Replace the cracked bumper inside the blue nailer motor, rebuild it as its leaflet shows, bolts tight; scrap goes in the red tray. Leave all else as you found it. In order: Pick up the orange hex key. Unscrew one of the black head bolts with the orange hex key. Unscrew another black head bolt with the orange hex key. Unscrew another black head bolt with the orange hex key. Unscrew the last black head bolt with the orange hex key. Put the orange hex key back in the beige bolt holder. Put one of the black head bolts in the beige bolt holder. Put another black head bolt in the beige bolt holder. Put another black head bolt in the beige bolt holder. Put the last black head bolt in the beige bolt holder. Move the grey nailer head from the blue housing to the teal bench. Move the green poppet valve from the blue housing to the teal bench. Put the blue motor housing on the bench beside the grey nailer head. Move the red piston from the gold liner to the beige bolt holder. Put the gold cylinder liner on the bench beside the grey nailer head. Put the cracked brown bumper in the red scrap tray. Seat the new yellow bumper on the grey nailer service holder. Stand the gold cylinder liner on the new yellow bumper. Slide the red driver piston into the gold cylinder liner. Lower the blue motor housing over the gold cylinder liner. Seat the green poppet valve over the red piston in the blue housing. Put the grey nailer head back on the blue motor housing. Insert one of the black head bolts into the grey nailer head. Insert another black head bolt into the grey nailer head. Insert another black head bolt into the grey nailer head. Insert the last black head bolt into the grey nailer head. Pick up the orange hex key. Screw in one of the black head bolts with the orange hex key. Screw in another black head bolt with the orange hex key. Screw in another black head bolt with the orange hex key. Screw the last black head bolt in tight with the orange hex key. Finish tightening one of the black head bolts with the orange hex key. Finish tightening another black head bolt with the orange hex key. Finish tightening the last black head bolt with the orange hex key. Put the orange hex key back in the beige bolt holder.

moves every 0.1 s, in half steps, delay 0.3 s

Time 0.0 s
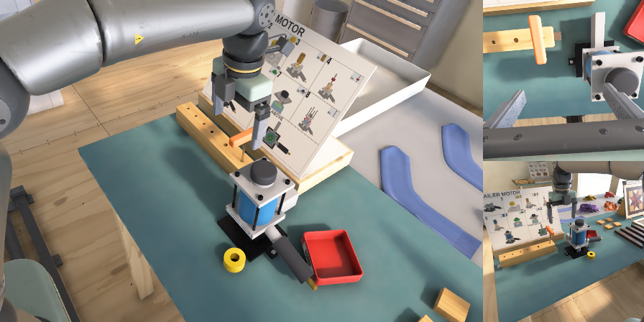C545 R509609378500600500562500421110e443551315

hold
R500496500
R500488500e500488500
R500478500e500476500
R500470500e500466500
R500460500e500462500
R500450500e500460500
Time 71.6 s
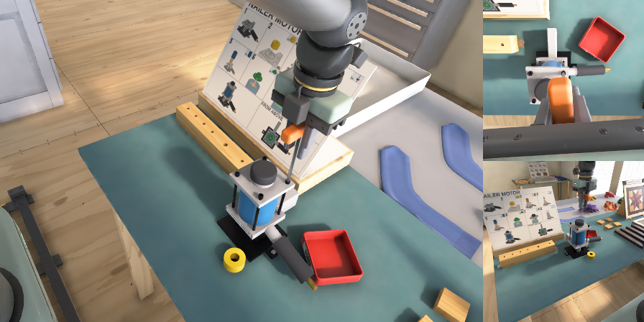C545 R534600355500600500576500435019e465508307

R502502500500386500500
R502502500500388500500
R502502502500388500500e523512471
R502502502500388502500
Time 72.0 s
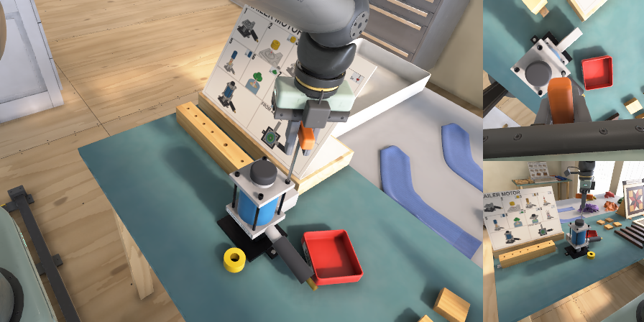C545 R534600355500600500599500514019e468509303

R502502502500388502500
R502502502500388500500
R500502502502388500500
R500500502502396502500
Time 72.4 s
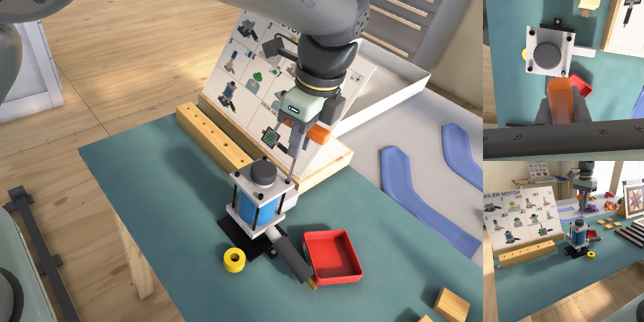C545 R535600356500600500554500584019e473511297

R500494502500434500500
R500488500500486500500
R500490498500546500500
R500496498500592500500
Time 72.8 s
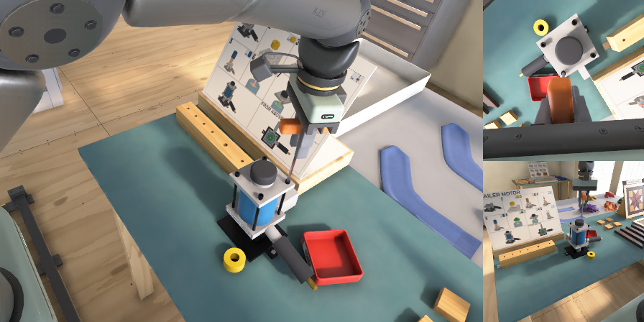C545 R535600356500600500475500597019e477515292

R500500500500612500500
R500500498500616500500
R498500496500616500500
R498500498500616500500
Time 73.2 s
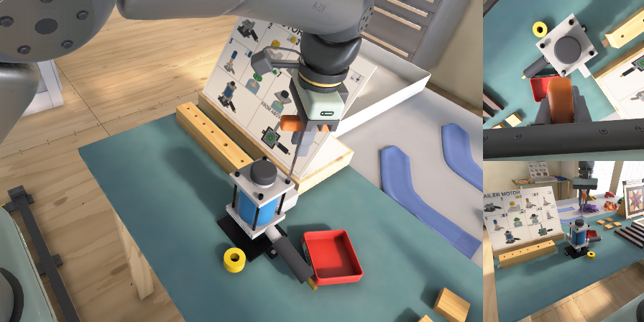C545 R535599356500600500500500600019e475513294

R498500500500616500500
R498500500498616500500e486494518
R496500500498616500500
R498500498500616500500
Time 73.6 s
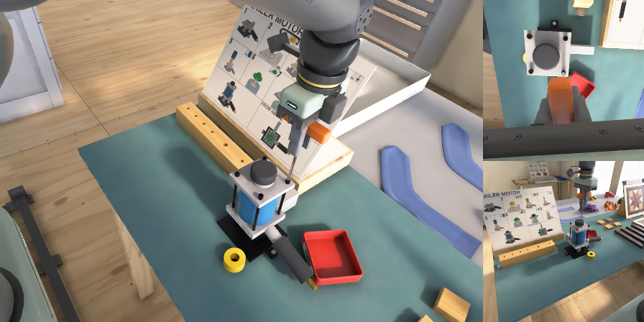C545 R535599355500600500577500563019e470510299

R498500500500616500500
R498500502500618500500
R498500502500616500500
R498500502500616500500
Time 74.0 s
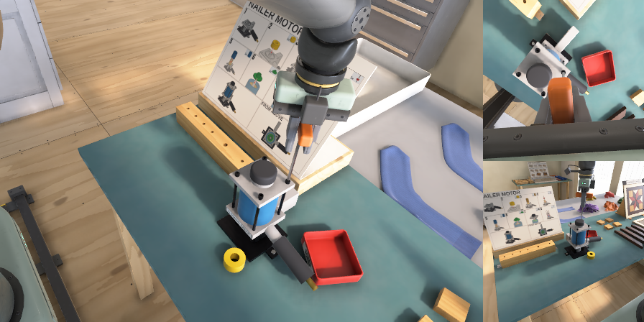C545 R534599355500600500598500481019e467508304

R498500502500616500500
R500500502500616500500
R500500502500616500500
R500500504500616500500
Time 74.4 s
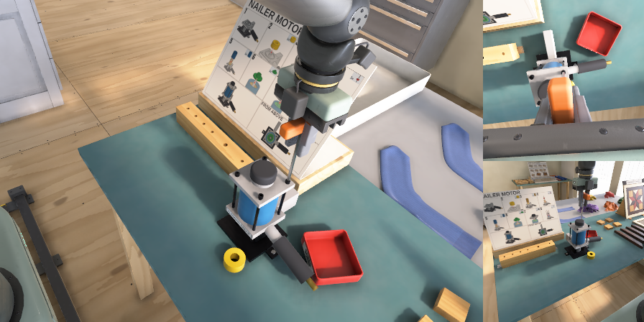C545 R534599356500600500547500412019e464507309

R500500502500618500500
R502500502500618500500
R504500502500616500500e494502514
R502500502500616500500
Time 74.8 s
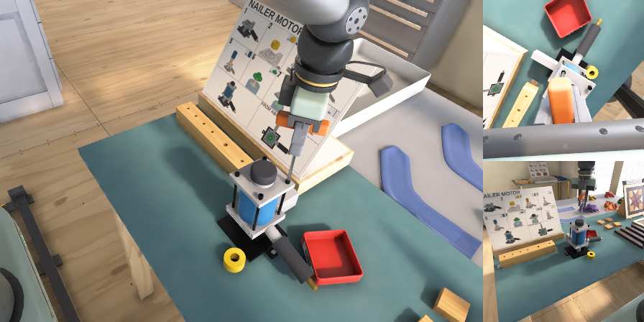C545 R534599356500600500462500408019e461507314

R502500498500616500500
R502500500500608500500
R502506500500568500500
R500510500
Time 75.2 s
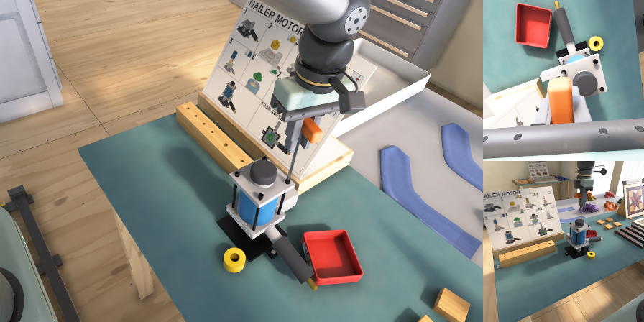C545 R534599356500600500404500472019e459507318

R500508500
hold
hold
R498502500500452500500
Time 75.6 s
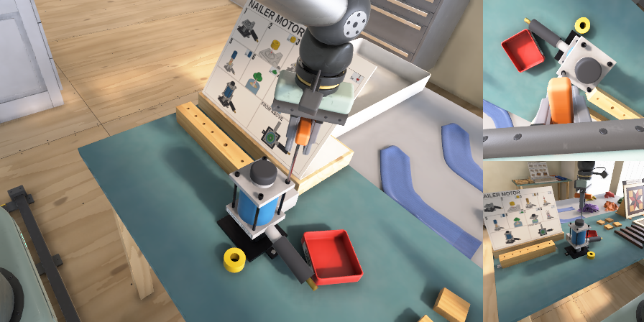C545 R535600356500600500403500523019e458508320

R498502500500402500500
R498502500500382500500
R498502500500382500500
R498502498500384500500
